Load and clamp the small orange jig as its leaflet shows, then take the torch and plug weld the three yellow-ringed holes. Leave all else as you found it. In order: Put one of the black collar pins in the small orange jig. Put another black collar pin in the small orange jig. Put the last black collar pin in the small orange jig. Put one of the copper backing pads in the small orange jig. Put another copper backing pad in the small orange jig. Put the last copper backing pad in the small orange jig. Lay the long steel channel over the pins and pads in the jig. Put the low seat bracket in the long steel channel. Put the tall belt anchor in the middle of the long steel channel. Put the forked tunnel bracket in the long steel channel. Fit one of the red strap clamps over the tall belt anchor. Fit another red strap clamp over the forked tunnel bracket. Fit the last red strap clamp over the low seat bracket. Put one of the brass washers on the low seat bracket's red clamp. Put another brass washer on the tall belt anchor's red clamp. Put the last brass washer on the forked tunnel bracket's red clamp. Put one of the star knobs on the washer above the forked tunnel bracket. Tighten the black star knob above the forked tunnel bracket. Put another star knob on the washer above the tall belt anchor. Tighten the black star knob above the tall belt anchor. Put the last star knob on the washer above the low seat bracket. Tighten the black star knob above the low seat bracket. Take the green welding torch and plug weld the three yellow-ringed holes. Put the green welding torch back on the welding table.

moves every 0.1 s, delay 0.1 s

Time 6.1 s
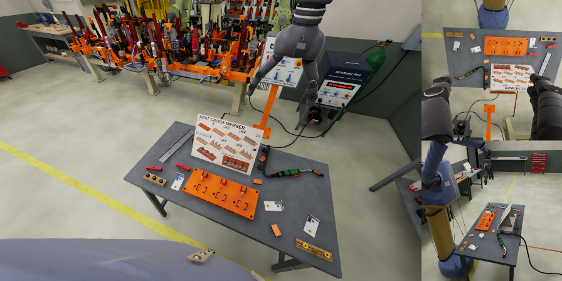C546 R555561360499600500409499541152t500408677i515590678m485590678e632455279 E524547

B496565502
B496569502
B496571502
B496572502
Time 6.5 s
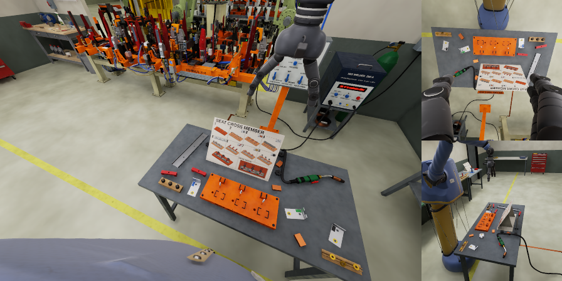C546 R556561360499600500409499541152t500408677i515590678m485590678e633455278 E524547

B496572502
B496570502
B496566502
B497562501
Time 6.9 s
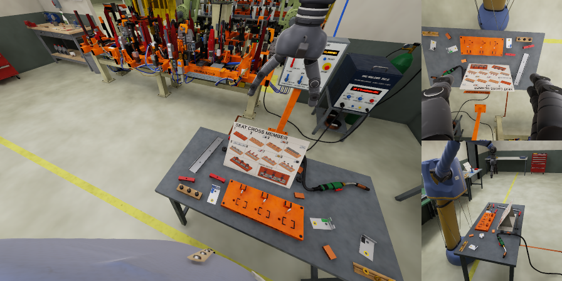C546 R556561359499600500409499541152t500408677i515590678m485590678e634455278 E524547

B497557501
B497550501
B497542502
B498534501
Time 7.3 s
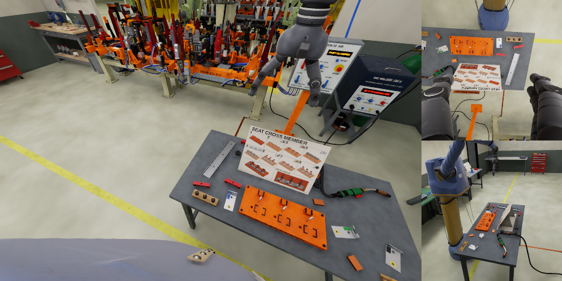C546 R557561359499600500409499541152t500408677i515590678m485590678e634455278 E524547

B499525501
B499515500
hold
hold
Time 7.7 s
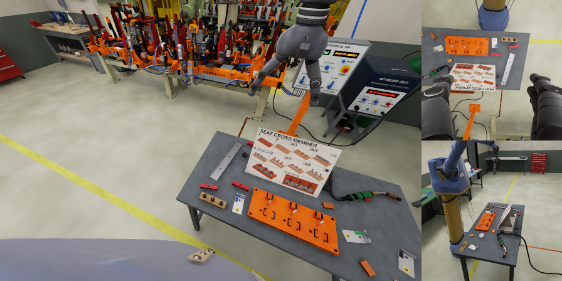C546 R557561359500600500409500541152t500408677i515590678m485590678e633455278 E524547

hold
hold
hold
hold
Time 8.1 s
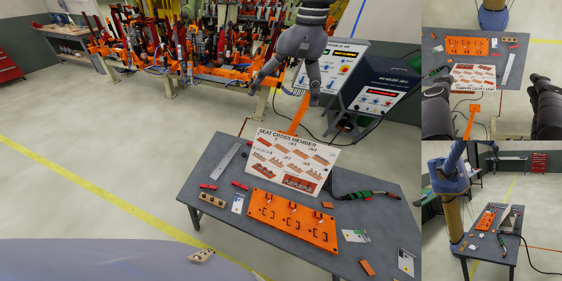C546 R556561359499600500409499541152t500408677i515590678m485590678e630455279 E524547

hold
hold
hold
E496501
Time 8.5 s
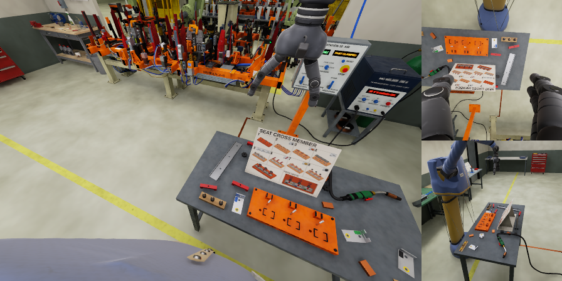C546 R556561359499600500409499541152t500408677i515590678m485590678e631455279 E524547

E476508
E445519
E414531
E396537
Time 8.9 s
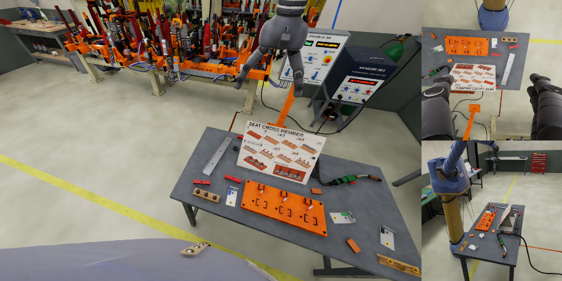C549 R540560366499600500404499530152t500408677i515590678m485590678e624455295 E517549

R498499499 E398536
E421528
hold
hold
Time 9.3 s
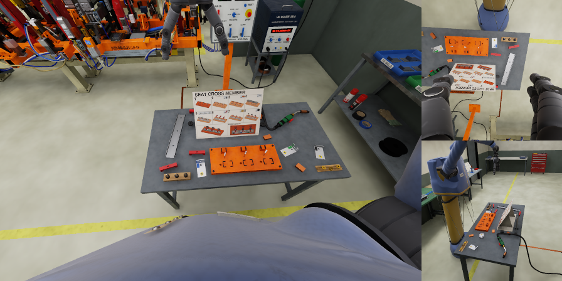C557 R485558372499600500400499490152t500408677i515590678m485590678e589452340 E495557

hold
hold
hold
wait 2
R498489497500499500500t500507500i500493500m500493500e499490490
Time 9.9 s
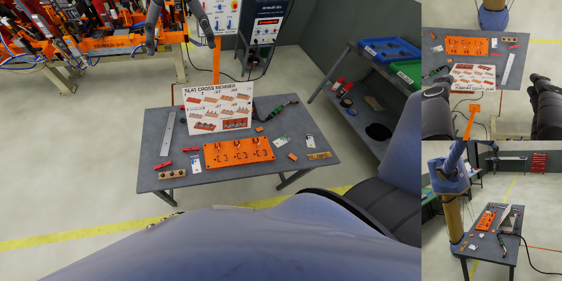C558 R479558372499600500401499486152t500408677i515590678m485590678e584452344 E492558

R497484495500498500500t500512500i500488500m500488500e498486486
R495503488501494500500t500511500i500489500m500489500
R493533483500490500500t500509499i500490499m500490499
R491553481500488500500t500507500i500489500m500489500e492522524
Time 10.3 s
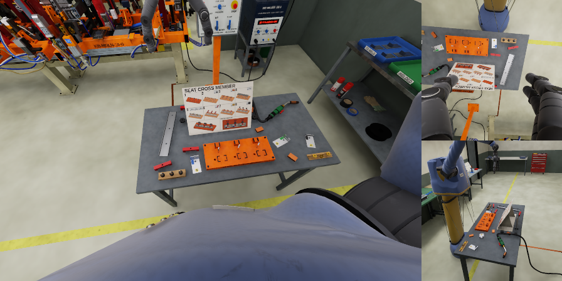C558 R478555370499600500402499482138t500419677i515579679m485579679e584448341 E492558

R490559481500487500500t500506500i500489500m500489500e488523525
R490560479500486500500t500506500i500488500m500488500e486524525
R491559477500486500500t500507500i500489500m500489500e485527526
R491559476500487500500t500507500i500489500m500489500e482528526
